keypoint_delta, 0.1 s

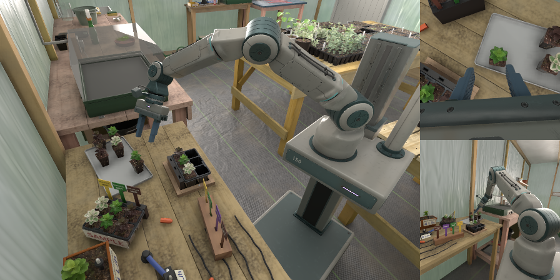R -223 535 683, -27 84 -48, -87 0 49, 49. Camera 682, 1 63 78, 100 -1 0

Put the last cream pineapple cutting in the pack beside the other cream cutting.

R475500515474500503487500522
